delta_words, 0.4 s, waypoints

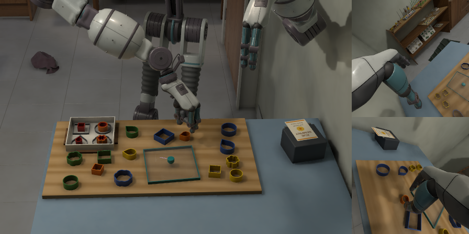R 47 1217 1657, -1 100 0, 67 1 -74, 25, tips 21 26 153, 22 90 155, 8 55 93. L 219 798 1440, 0 100 0, 27 0 96, 119, tips 21 13 152, 30 -130 154, 6 -130 154. Base. Camera 2077, 1 58 81, 100 -1 0

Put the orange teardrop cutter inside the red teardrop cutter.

R down 35 near 1 tipaway 0 open 1t500500500i500500500m500500500 L right 0 B500500500
